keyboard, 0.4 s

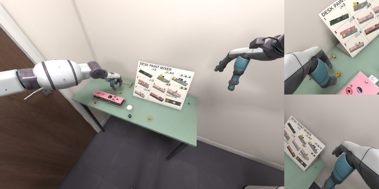R 394 276 367, 0 100 0, 16 0 99, 119, tips 21 -14 152, 30 130 154, 6 130 155. L -209 554 590, 0 100 -1, -55 -1 -83, 20, tips 21 -30 153, 22 -85 155, 8 -54 93. Base. Head 9 48. Camera 645, 0 74 67, 100 0 0

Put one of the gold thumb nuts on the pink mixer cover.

L> d4 f33 w3 q10 x1
